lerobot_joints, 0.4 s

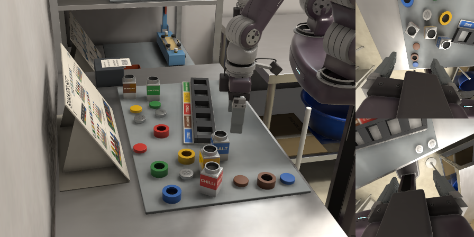R joints -1 -7 27 129 0 31 2, 299 -183 229, 0 0 -100, 0 -100 0, 94. L joints 32 16 16 108 0 39 -32, 366 377 229, 0 0 -100, 0 -100 0, 94. Torso joints 750. Base. Camera 478 1361 796, 3 -86 -51, -100 -5 2
{"right_j1.pos": -1.5, "right_j2.pos": -6.6, "right_j3.pos": 27.0, "right_j4.pos": 128.9, "right_j5.pos": -0.1, "right_j6.pos": 30.7, "right_j7.pos": 1.5, "right_grip.pos": 100, "left_j1.pos": 31.8, "left_j2.pos": 16.3, "left_j3.pos": 16.4, "left_j4.pos": 108.0, "left_j5.pos": 0.0, "left_j6.pos": 39.4, "left_j7.pos": -31.8, "left_grip.pos": 100, "t1.pos": 750.2, "forward.pos": 0.0, "left.pos": 0.0, "turn_left.pos": 0.0}

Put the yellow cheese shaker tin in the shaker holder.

{"right_j1.pos": -1.7, "right_j2.pos": -7.3, "right_j3.pos": 26.9, "right_j4.pos": 129.6, "right_j5.pos": -0.2, "right_j6.pos": 30.6, "right_j7.pos": 1.9, "right_grip.pos": 100, "left_j1.pos": 32.3, "left_j2.pos": 15.8, "left_j3.pos": 16.5, "left_j4.pos": 108.5, "left_j5.pos": 0.2, "left_j6.pos": 39.2, "left_j7.pos": -32.4, "left_grip.pos": 100, "t1.pos": 750.2, "forward.pos": 69.8, "left.pos": -32.8, "turn_left.pos": -0.8}
